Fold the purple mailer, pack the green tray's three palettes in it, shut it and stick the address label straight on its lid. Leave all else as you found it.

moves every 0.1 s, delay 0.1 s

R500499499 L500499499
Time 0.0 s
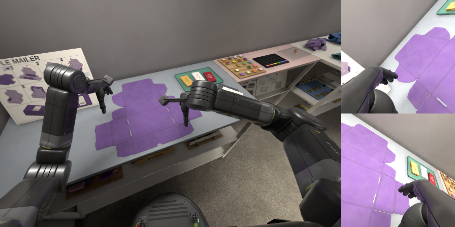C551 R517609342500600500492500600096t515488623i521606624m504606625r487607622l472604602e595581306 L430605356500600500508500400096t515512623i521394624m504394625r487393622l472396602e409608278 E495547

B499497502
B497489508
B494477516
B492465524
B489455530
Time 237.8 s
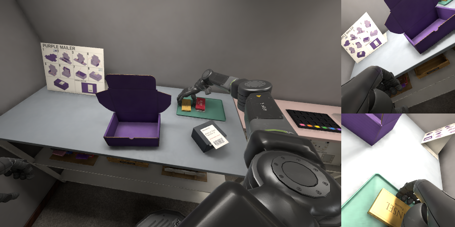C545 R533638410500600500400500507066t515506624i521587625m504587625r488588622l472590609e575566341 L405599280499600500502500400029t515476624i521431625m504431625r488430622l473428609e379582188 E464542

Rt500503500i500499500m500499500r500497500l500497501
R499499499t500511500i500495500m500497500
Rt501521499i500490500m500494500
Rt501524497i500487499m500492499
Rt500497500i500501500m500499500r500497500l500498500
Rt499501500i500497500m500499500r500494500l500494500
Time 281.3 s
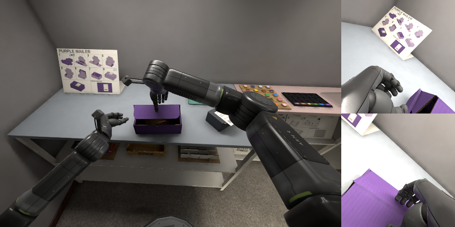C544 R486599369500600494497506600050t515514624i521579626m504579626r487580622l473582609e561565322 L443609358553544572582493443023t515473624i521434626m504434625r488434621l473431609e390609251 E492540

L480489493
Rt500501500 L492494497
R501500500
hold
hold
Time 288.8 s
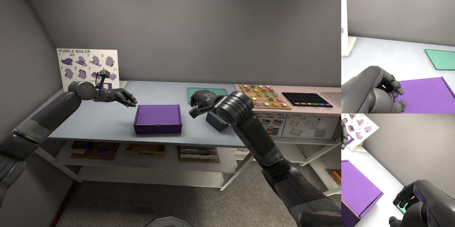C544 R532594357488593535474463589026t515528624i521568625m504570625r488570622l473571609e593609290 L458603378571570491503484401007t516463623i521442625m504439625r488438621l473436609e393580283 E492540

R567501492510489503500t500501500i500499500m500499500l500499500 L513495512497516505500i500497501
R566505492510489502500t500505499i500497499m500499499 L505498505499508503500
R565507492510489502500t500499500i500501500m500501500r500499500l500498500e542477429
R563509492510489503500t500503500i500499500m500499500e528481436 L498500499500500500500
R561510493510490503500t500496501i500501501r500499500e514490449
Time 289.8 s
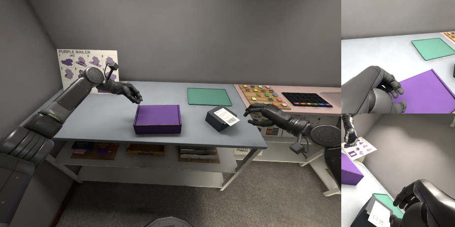C544 R592604352465575556453435559022t515529624i521565625m504567625r488567622l473569609e620606239 L462603382564573475485479403013t515467624i521439626m504439625r488439621l473436609e407574296 E492540

R505503498i500501500
hold
hold
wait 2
R498498499
R497498499 L498499499
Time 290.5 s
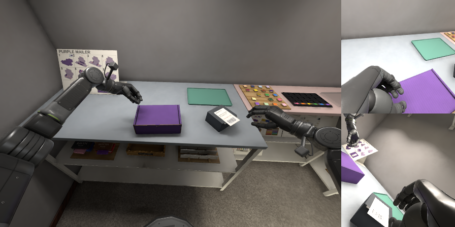C544 R593605352465575555452435559024t515527624i521566625m504566625r488567622l473569609e619606239 L462603382564573475485479403013t515467624i521439626m504439625r488439621l473436609e407574295 E492540

hold
hold
hold
R498508500505500503500t500501500r500499500l500499500
R497518502510500507500t500503500i500498500
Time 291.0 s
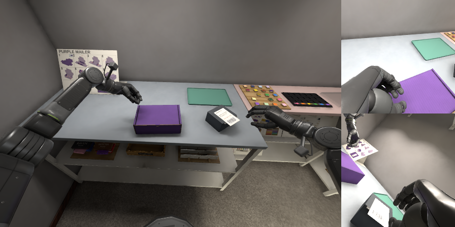C544 R593605352464574557453433557024t515527624i521566625m504566625r488567622l473569609e618608239 L461603382564573475485479403013t515467624i521439626m504439625r488439621l473436609e407574295 E492540

R495530505516499511500t500501500i500499500m500499500
R494534507520500513500t500503500i500498500r500499500l500499500
R491533510519500512500t501508498i500495498m500497499
R489525513515500509500t500501500i500499500m500501500r500499500l500499500
R488515516510500505500t500504499i500497499m500499500
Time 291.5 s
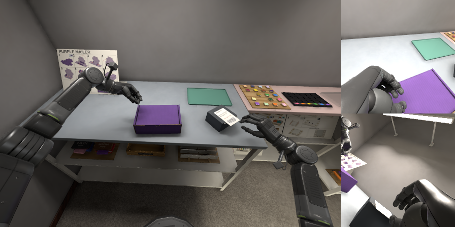C544 R590618356453550573466413537015t516533623i521562624m504565625r488566622l473568609e598625242 L461603382564573475485479403013t515467624i521439626m504439625r488439621l473436609e407574295 E492540

R487509517506500503500t499497501i500502501m500501501
R489503516503500502500t500503500i500499500m500499500 L500498498
R491502512502500501500t500498501i500500501m500498500r500497500l500497500
R494500507t500501500m500499500e499501506
R497500502t500507498i500496499m500497499r500494500l500494500 L499499499
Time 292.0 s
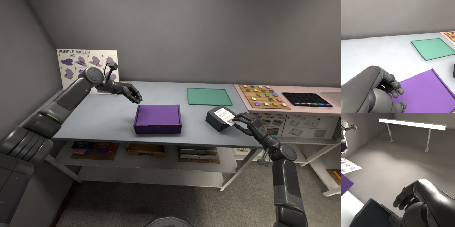C544 R584622364450541577471409529015t515533624i521562625m504564625r488563622l473565609e589629252 L462602382564573475485479403013t515467624i521439626m504439625r488439621l473436609e407574295 E492540

R499498500t500503500i500496500m500496500r500496500
Rt500501501i500495500r500495500l500495500
Rt500499502m500497501r500495500l500495500
Rt500501501i500495500m500496500r500495500l500495500
Rt500504500i500495500m500495500r500495500l500495500
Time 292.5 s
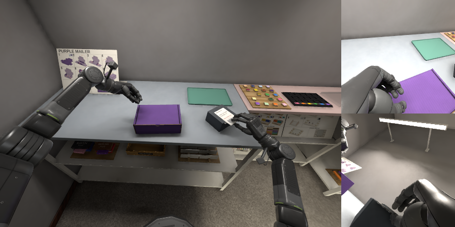C544 R584622364450541577470409529008t515535624i521557625m504560625r488557622l473559609e589629252 L462602382564573475485479403013t515467624i521439626m504439625r488439621l473436609e407574295 E492540

Rt500505500i500495500m500495500r500495500l500495500
Rt500505500i500496500m500495500
Rt500505500i500499500m500495500
R499499500t500508497i500495498m500499499r500496500l500497500
Rt502518492i499489495m500498498
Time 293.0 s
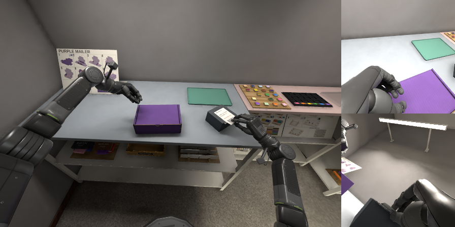C544 R584622364451541577470409529000t515540625i521554626m504553625r488551622l473552610e589629252 L462602382564573475485479403013t515467624i521439626m504439625r488439621l473436609e407574295 E492540

Rt503527486i498483492m500495496
Rt503528486i498483492m500494497r501495498
Ri500482492r501494497l500499500
R499499500
hold
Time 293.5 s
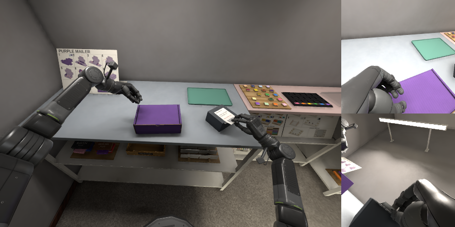C544 R585622364451541577470409529000t517542624i522552626m504551624r487549622l473550610e589629252 L462602382564573475485479403013t515467624i521439626m504439625r488439621l473436609e407574295 E492540

R498500500t501526487
Rm501496498
hold
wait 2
R499498497
R501497493
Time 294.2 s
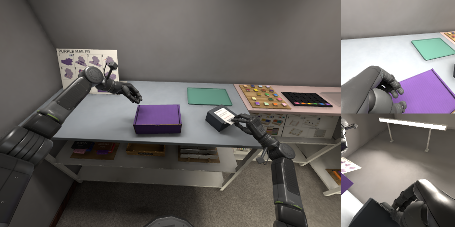C544 R584622365451540577470409529000t517542624i522552625m504551624r487549622l473550610e589629252 L462602382564573475485479403013t515467624i521439626m504439625r488439621l473436609e407574295 E492540

R505495488
R509492483
R511490481
R511489481t500525488r501496498
R512487480t500522489m500492496r500499500
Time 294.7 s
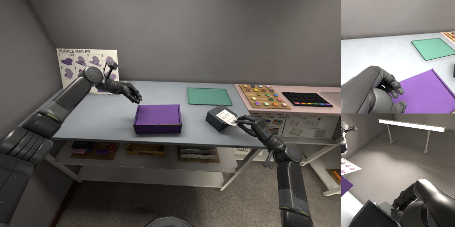C544 R588619359451541577470409529000t516544623i522552626m504554625r488544620l473550610e591628246 L461602382564573475485479403013t515467624i521439626m504439625r488439621l473436609e407574295 E492540

R514485478
R515480476
R515476474e514492479
R515472474499500500500r500501501
R515471474
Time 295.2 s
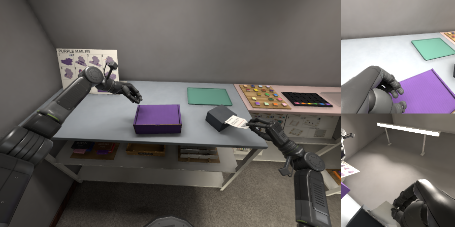C544 R595610347451541577470409530000t516544623i522552626m503554625r488544620l473550610e597625236 L462602382564573475485479403013t515467624i521439626m504439625r488439621l473436609e407574295 E492540

R513475479
R509481484500500499500
R504489492
hold
hold
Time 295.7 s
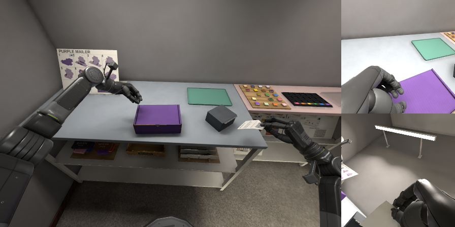C544 R600601340451542576470410531000t516544623i522552626m503554625r488545621l473550610e600623232 L462602382564573475485479403013t515467624i521439626m504439625r488439621l473436609e407574295 E492540

R499499499
Re494504505
Rt501522490i497481491m501491495e487509510
Re485510513
hold
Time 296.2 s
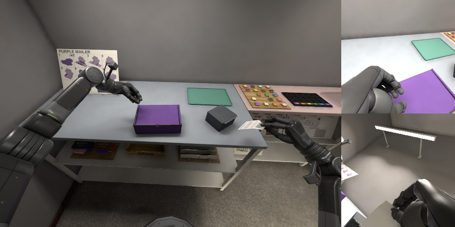C544 R600602340451542576470410530000t516543623i521552626m503554625r488545621l473550610e597625235 L462602382564573475485479403013t515467624i521439626m504439625r488439621l473436609e407574295 E492540

hold
R500499499
hold
hold
hold
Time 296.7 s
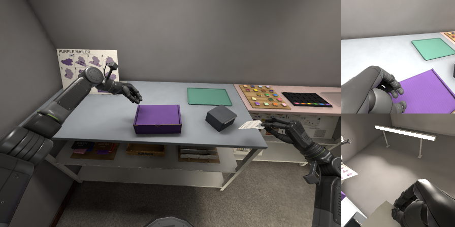C544 R600602340451542576470410531000t515543623i520552626m503553624r488545621l473550610e596626235 L461602382564573475485479403013t515467624i521439626m504439625r488439621l473436609e407574295 E492540

R492494504496501498500
R483489510492502495500
R470482519485503490500
R461478525480505487500
R452476528479506486500
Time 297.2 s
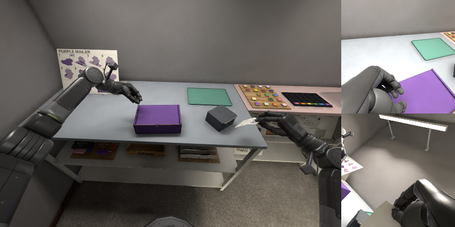C544 R591597347460561568462421548000t515543623i520552626m503553624r488545621l473550610e607618235 L462602382564573475485479403013t515467624i521439626m504439625r488439621l473436609e407574295 E492540

R448477528482507488500e550450531
R444481526486506491500e533461544
R442484525489507493500e514475555
R442487524491507494500e497488563
R442487524492507495500e481498569
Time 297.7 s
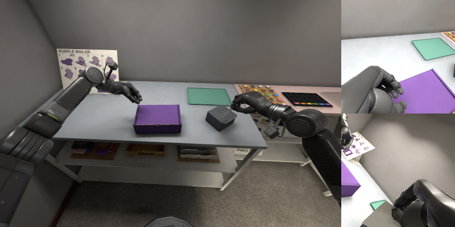C544 R565590359477581554457442569000t515543623i520552626m503553624r488545621l473550610e621601257 L461602382564573475485479403013t515467624i521439626m504439625r488439621l473436609e407574295 E492540

R442489522494507496500e466507567
R441491520496508498500e454513563
R440494517500509499500t501521490
R439498515503509501500
R438499514505509501500
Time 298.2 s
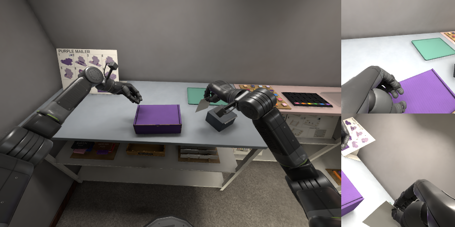C544 R537588369487585552465447578000t515543623i520552626m503553624r488545621l473550610e600607285 L462602382564573475485479403013t515467624i521439626m504439625r488439621l473436609e407574295 E492540

R438500513506509502500
R440501512508509502500
R442505509511509503500
R447511504517509503500
R451516499523508504500e457528477
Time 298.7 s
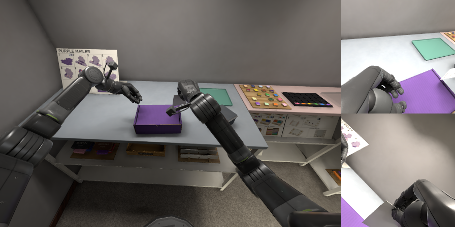C544 R509590375493575566479434573000t515543623i520552626m503553624r488545621l473550610e571617291 L462602381564573475485479403013t515467624i521439626m504439625r488439621l473436609e407574295 E492540

R455519496526508504500e469524474
R458520495527507503500e477515481
R466516495522505502500e484507490
R476512496516503502500e488504495
R489505498509502502500
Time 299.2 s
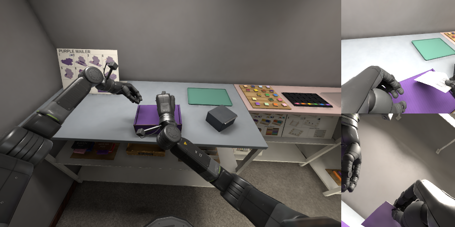C544 R491597375498547588489412547000t515543623i520552626m503553624r488545621l473550610e561624284 L462602382564573475485479403013t515467624i521439626m504439625r488439621l473436609e407574295 E492540

hold
R501499500501500500500
R502499500
hold
hold
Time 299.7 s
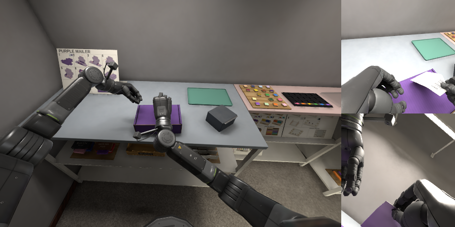C544 R489598375498542591490410542000t515543623i520552626m503553624r488545621l473550610e559624283 L462602382564573475485479403013t515467624i521439626m504439625r488439621l473436609e407574295 E492540

hold
R503499499 L502499499
Rt500520491i499480491
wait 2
R501505498500502502500
R500513497500503504500
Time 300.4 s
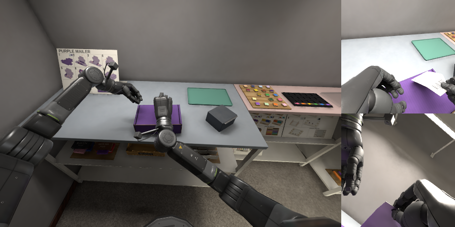C544 R490598375498542591490410542000t515543623i521552626m503553624r488545621l473550610e559625283 L462602382564573475485479403013t515467624i521439626m504439625r488439621l473436609e408574295 E492540

R499521494499504506500
R499524492499504506500
R500525490498503504500
R501522490497501502500
R501519490494500500500
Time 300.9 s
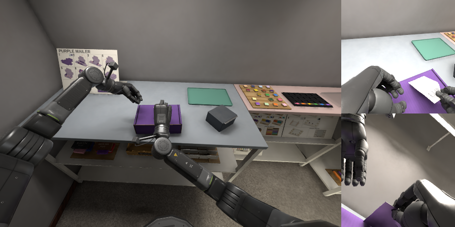C544 R490609372500544590500410544000t515543623i521552626m503553624r488545621l473550610e556628276 L462602382564573475485479403013t515467624i521439626m504439625r488439621l473436609e408574295 E492540

R501516491492500500500
R501512492492500500500
R501507495493500500500
hold
R501501499
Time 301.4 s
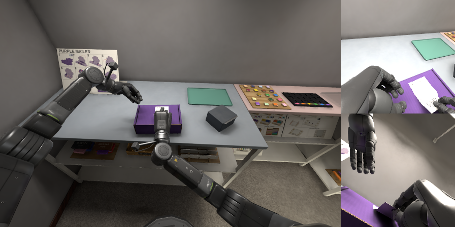C544 R490615368500553585500415553000t515543623i521552626m503553624r488545621l473550610e556630274 L462602382564573475485479403013t515467624i521439626m504439625r488439621l473436609e408574295 E492540

hold
hold
L515501502500496500500
L531505506500491500500
L546508509500487500500
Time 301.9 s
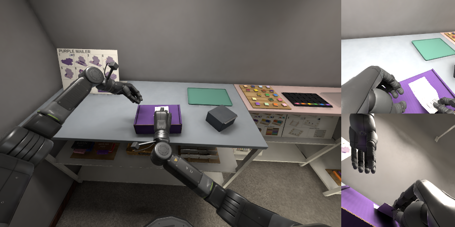C544 R490615368500554584500416554000t515543623i521551626m503554624r488546621l473550610e556630274 L465603383565573477488479403013t515467624i521439626m504439625r488439621l473436609e410575296 E492540

Ri498481490m501491495r500498498 L550509510500485500500
L553510510500484500500
L551512509500486500500
L545514507501490500500
L536517504e524503507
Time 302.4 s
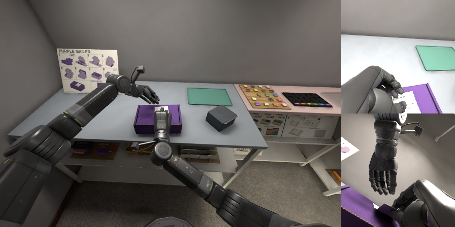C544 R489615368500554584500416554000t515542624i522551625m503554624r488545620l473550610e555630273 L489608388568572492511479403013t515467624i521439626m504439625r488439621l473436609e421578300 E492540

L522517501
L510514499
L501512499
L500509498
L500507495l499500500
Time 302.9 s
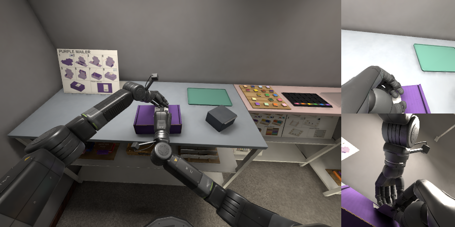C544 R489616368500554584500416554000t515542624i522551625m503553624r488545620l473550610e555630274 L497616389569573495514480403013t515467624i521439626m504439625r488440621l474437609e425580301 E492540

L501506491r499498501l498499500
L501506488l497499500
L501505488r499497501l496499500
L500506491498500500500r499497502
Lr499497502
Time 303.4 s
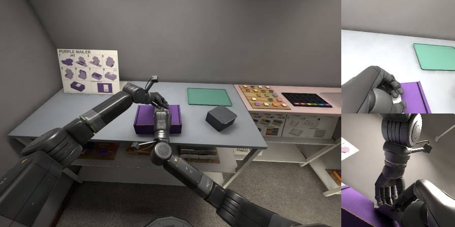C544 R489616368500554584500416554000t515542624i522551625m503553624r488545620l473550610e555630274 L497616387568573495514481403013t515467624i521439626m504439625r488440621l474437609e422581300 E492540

Lr499497502l496500501
Rt501520491i497480490r501498499 Ll496499501
hold
Rt500511496i498489495m501496498r500499500 Lr499496501l495499500
Rt501500500i501500500m500499500r499500500
